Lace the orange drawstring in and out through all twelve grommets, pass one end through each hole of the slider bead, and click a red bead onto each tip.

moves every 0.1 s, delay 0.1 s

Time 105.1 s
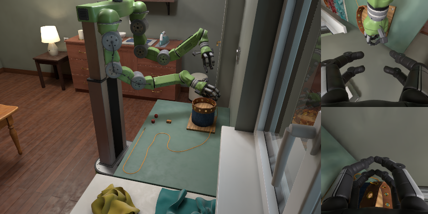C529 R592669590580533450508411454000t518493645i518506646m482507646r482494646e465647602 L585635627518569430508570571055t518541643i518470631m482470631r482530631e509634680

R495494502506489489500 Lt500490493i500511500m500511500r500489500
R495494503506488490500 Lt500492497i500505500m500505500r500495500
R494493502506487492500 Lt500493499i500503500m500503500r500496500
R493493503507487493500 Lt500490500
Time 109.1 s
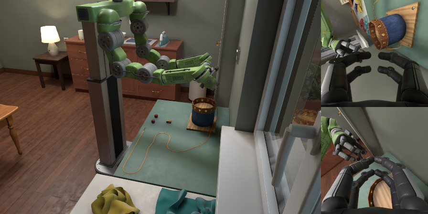C529 R581645584543555572562540432000t518493645i518506646m482507646r482493646e484621571 L579654609492530405536590526013t518515631i518485631m482485631r482515631e508645681

R514511514514522521500 L497505490496502499500
R514513518513520519500 L497504491
R513511517510516514500 L498501491
R509508514507511509500 L497502492500500500500
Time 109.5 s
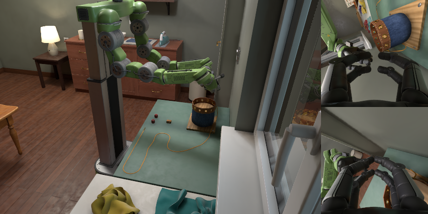C529 R587650589548555569524567430000t518493645i518506646m482507646r482494646e485621574 L578656605490525404538591519013t518515631i518485631m482485631r482515631e509646679

R504504508504506505500 L498501495
L498500497
L499499499
hold
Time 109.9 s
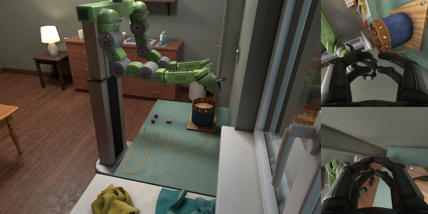C529 R590653593549555567509574433000t518493645i518506646m482507646r482494646e486621576 L578657602490525404538591519013t518515631i518485631m482485631r482515631e508646679

hold
Re502522500
Re502522500
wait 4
L498500498
R498499500
hold
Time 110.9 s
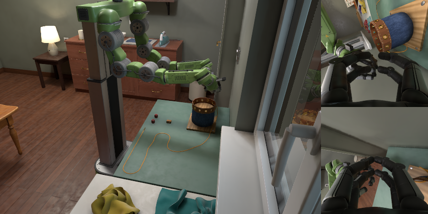C529 R590653593550555567510573433000t518493645i518506646m482507646r482494646e486621576 L578657602490525404538591519013t518515631i518485631m482485631r482515631e508646678

L499499500
Rm500497498
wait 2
Rm500497499
hold
R499500500496499500500 L495497502
R499501499490497499500 L491494505
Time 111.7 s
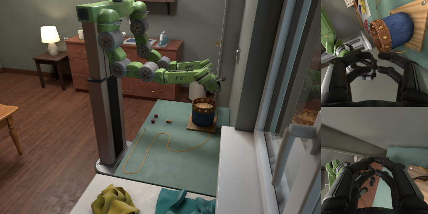C529 R590653592550555567510573433000t518493645i518506646m482507646r482494646e486621576 L578657602490525404538591519013t518515631i518485631m482485631r482515631e508646678

R499500499484494498500 L489493506
R498501499478491498500 L489493506
R498502499474488498500 L487490509501500500500
R499503498471485499500 L483488513
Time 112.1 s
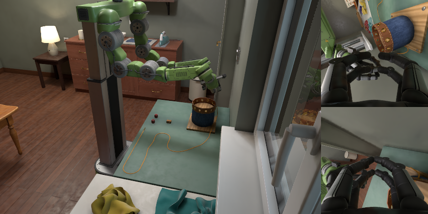C529 R590654592546567559517558420000t518493645i518506646m482507646r482494646e487619578 L574655604490525404538591519013t518515631i518485631m482485631r482515631e505647679

R499504499471483500500 L481486515501501500500
R499504499472482501500 L483487514
R499504498472481502500 L494490513
R499504498473480503500 L506494512
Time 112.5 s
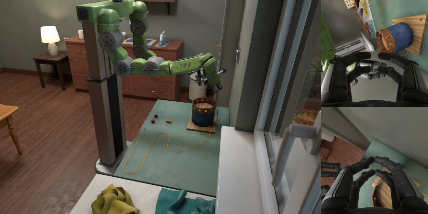C529 R590656590535586537537524410000t518493645i518506646m482507646r482494646e492615582 L568650609490526404538590521013t518515631i518485631m482485631r482515631e499649682

R499505498474480505500i500497498 L514496512
R499505498475479507500t500502499 L515496512499500500500
R499504498477480508500 L513498508
R499503499481483508500 L511500504499500500500
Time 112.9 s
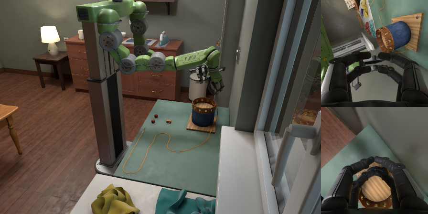C529 R589659589522597512562495422000t518493645i518506646m482507646r482494646e499610588 L572648614489526404538590520013t518515631i518485631m482485631r482515631e503647683

R498502499486487506500 L509501501
R498501499490491504500 L508501500
R498501500494495503500 L505501499
hold
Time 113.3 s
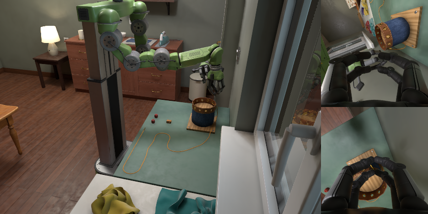C529 R589660588512599494577487438000t518493645i518506646m482507646r482494646e504606593 L577649615489525404537591519013t518515631i518485631m482485631r482515631e507645683

L499500500
R498499499
hold
hold
hold
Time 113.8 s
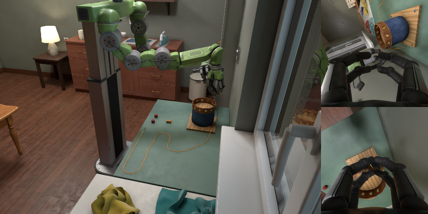C529 R589661588511599492578486439000t518493645i518506646m482507646r482494646e505605594 L577649616489525404537591519013t518515631i518485631m482485631r482515631e508645683

Rt500500501i500499501m500499500r500501500
Rt500485506i500515506m500514505r500486505
Rt500462508i500542507m500532507r500460506
Rt500442503i500553504m500549504r500450504
Rt500452497i500548497m500545499r500450497
Rt500471494i500535493m500538494r500464494
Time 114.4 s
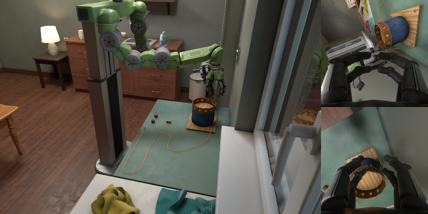C529 R589660588511599492578486439069t518456654i518541654m482536653r482462653e505605594 L577649616489525404537591519013t518515631i518485631m482485631r482515631e508645683

Rt500485494m500523494
Rr500491497
Rt500496498i500502498
R498500500499499500500t500506500i500495499m500496499r500504499
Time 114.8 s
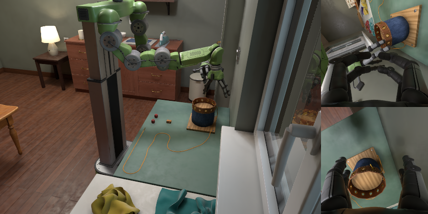C529 R589661588511599492578486439126t518425647i518575648m482573647r482427647e505605594 L577649616489525404537591519013t518515631i518485631m482485631r482515631e508645683

R497503500497499501500t500512500i500489499m500490499r500510499
R497506500495498502500t500512500i500490500m500489500r500511500
R497507500495498503500t500510500i500490500m500489500r500511500
R497507500494498503500t500507500i500489500m500488500r500511500
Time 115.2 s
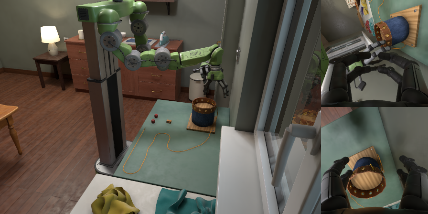C529 R589662588510599488579485441114t518435647i518565647m482564647r482436647e505606595 L577649615489525404537591519013t518515631i518485631m482485631r482515631e508645683

R497507500494498503500t500506500i500490500m500489500r500511500
R497507500495498502500t500506500i500490500m500489500r500511500
R497507500495498502500t500506500i500490500m500489498r500511499
R497507500494498502500t500507500i500490498m500488494r500511495 L499499499
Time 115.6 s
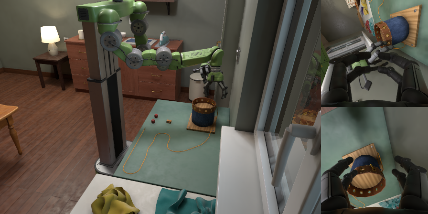C529 R588665587506598481582484445094t518444647i518553647m482551647r482449647e507605597 L577649616489525404537591519013t518515631i518485631m482485631r482515631e508645683

R497507500494498502500t500508499i500489493m500488488r500512489
R496507500495498503500t500509499i500488488m500488486r500513485
R497506500495498503500t500509496i500488486m500489490r500511489
R497505500495499502500t500509492i500489490m500489495r500510494
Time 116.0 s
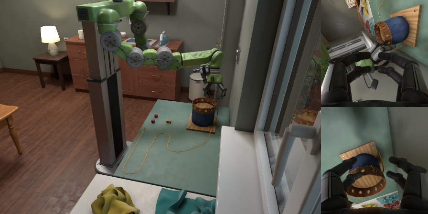C529 R588668587503596474584483448073t518452646i518540643m482536638r482463639e508606599 L578649615489525404537591519013t518515631i518485631m482485631r482515631e508645683

R497503500t500509488i500490495m500490498r500510498
Rt500511488i500491498m500489499r500511499
Rt500510492i500488500m500495500r500505500
Rt500508496i500495500m500495500r500505500
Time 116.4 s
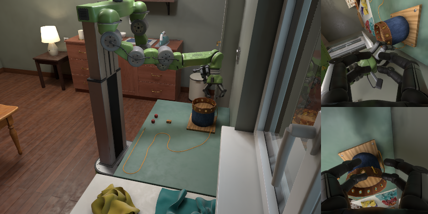C529 R587670587501595469585483450043t518466634i518525631m482522631r482477631e509605601 L578649616489525404537591519013t518515631i518485631m482485631r482515631e508645683

Rt500506499i500495500m500496500r500504500
Rt500505500i500497500r500504500
R498500499t500507500m500498500
Rt500506500i500498500
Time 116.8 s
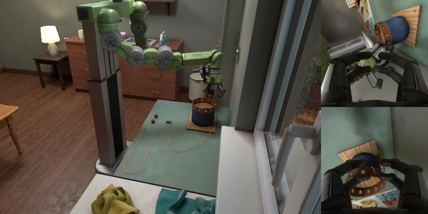C529 R587670587501595469585483450027t518476631i518518631m482517630r482483631e509605601 L578649615489525404537591519013t518515631i518485631m482485631r482515631e508645683

Rt500505500
Rt500500499i500498499m500499499r500502499
Rt500502499i500495498m500495498r500505498
Rt500501500i500499500m500499500r500501500
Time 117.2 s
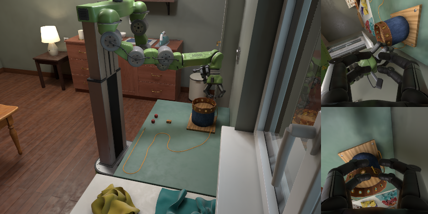C529 R587670587501595469585482450019t518482630i518516631m482516630r482484630e509605601 L578649615489525404537591519013t518515631i518485631m482485631r482515631e508645683

R497504500t500503500i500497499m500497499r500502499
R496509500t500502501i500502501m500503501r500497501
R496512500
R497511500
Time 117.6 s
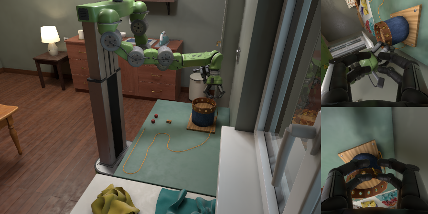C529 R587672587501595469585483450014t518484630i518513630m482513629r482486630e509606601 L578649615489525404537591519013t518515631i518485631m482485631r482515631e508645683

R497510500
R498509499i500501500
R498506499
hold
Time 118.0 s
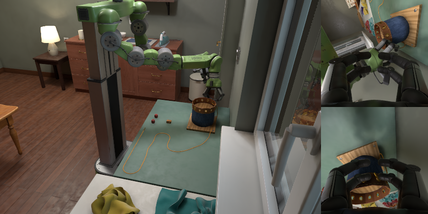C529 R587677588501595469585483450015t518484631i518515631m482516630r482484630e509608601 L578649615489525404537591519013t518515631i518485631m482485631r482515631e508645683

hold
R497499500501499500500
R497500500
R498501499
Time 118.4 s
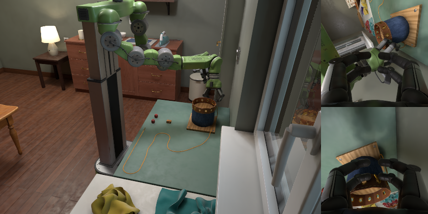C529 R587677588501595469585483450016t518484631i518516631m482516630r482484630e509608601 L578649615489525404537591519013t518515631i518485631m482485631r482515631e508645683

hold
R498500499
hold
hold
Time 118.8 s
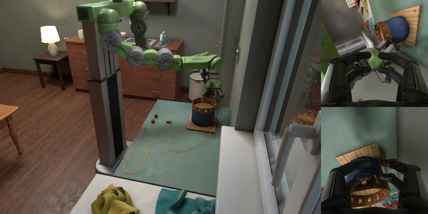C529 R587678587501595470585483450016t518484631i518516631m482516630r482484630e509609600 L578649615489525404537591519013t518515631i518485631m482485631r482515631e508645683

hold
R499499498499503498500t500505500i500495500m500495500r500505500
R501498496498506497500
R502497495498508497500t500505500i500495500r500505500
